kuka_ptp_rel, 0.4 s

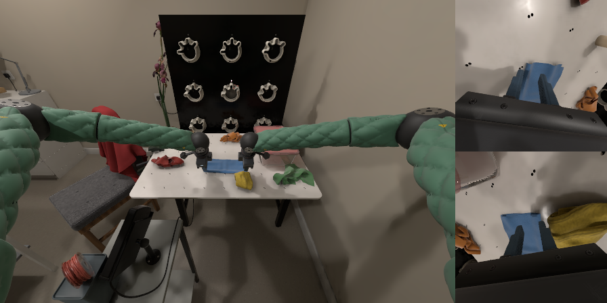R joints 93 33 -111 105 -114 65 167, 808 -69 53, 34 1 -94, -94 -4 -34, 30. L joints 96 39 -115 108 -113 62 169, 801 146 54, 34 1 -94, 94 3 34, 30. Torso joints 641. Base. Head 2 36. Camera 153 4 635, 80 3 -60, 4 -100 0

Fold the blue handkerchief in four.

R: PTP_REL {A1 2.12, A2 -0.95, A3 -1.78, A4 0.50, A5 -0.15, A6 -0.03, A7 -11.97}
R: GRIP(38.2)
L: PTP_REL {A1 1.70, A2 -0.47, A3 -0.69, A4 -1.90, A5 6.92, A6 -2.38, A7 -17.73}
L: GRIP(38.2)
SET_torso({t1 1.0})
